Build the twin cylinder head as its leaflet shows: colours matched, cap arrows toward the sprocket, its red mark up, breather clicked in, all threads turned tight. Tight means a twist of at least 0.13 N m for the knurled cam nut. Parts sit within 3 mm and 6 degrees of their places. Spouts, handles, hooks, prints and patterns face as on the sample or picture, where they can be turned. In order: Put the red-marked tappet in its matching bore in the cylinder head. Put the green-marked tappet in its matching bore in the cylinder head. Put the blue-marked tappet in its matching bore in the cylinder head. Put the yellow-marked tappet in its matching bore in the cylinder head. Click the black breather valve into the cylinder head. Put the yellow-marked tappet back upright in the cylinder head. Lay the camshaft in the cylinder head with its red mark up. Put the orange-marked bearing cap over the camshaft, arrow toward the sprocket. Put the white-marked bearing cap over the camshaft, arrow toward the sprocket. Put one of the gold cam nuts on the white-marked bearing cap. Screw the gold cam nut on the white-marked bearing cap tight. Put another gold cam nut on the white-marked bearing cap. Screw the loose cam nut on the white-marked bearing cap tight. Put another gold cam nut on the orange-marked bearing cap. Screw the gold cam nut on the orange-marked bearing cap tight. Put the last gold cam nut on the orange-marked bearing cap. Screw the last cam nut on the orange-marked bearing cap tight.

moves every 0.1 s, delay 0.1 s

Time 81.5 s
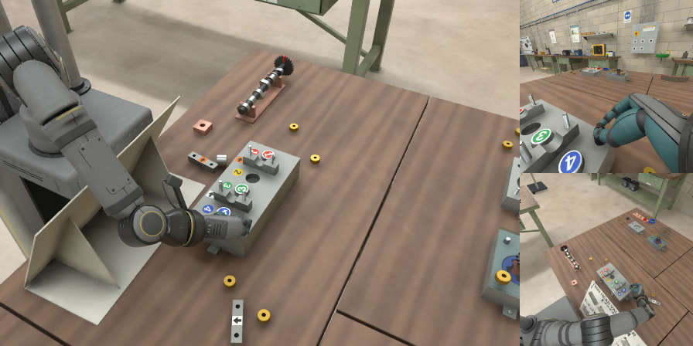C545 R495673390526569568595494470000t516530604i514549605m506538553e414593402

R500507502t498509497i501491497
R500503502t497507498i500493497
R500500502t497506499i500494498
R500498502t497505499i499495499m500499501
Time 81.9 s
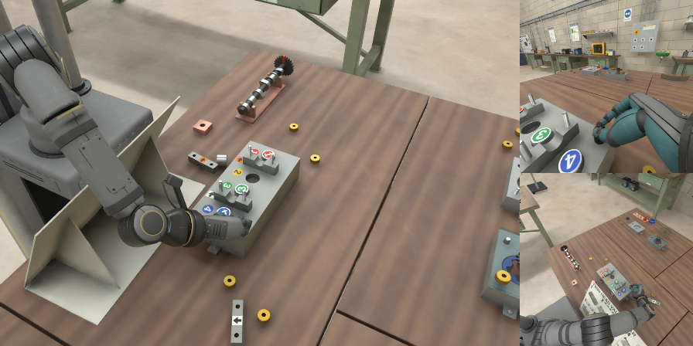C545 R495673390525569568595496470000t515531604i514550605m506538553e413592403

R500497501t498504499i500496499m500499502
R500496501t498503499m500499503
Rm500500503
R500497500t501502499i501496499
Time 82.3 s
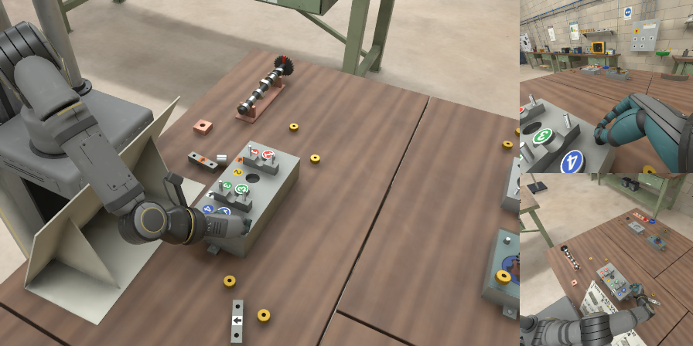C545 R494672390524570568595496470000t513531604i513550606m506537556e413591404

Ri500497499m500500502
hold
hold
R500499500i500498499
Rt500501500i500499500
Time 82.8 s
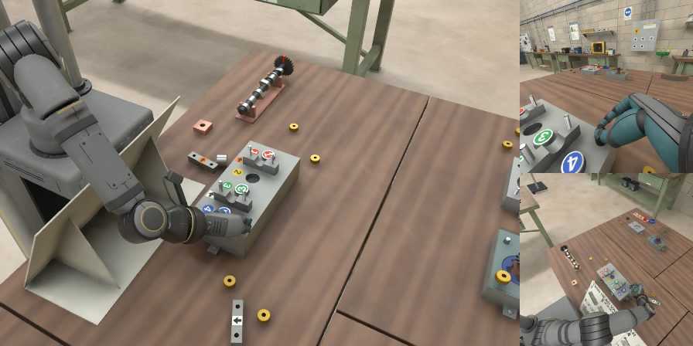C545 R495672390524570568595496470000t513530604i513550605m506537557e413591404

Rt500499500i500501500
Rt500498500i500501500
Rt500498500i500502500
Rt500497500i499503500
Rt500497500
Ri500502500m500500502
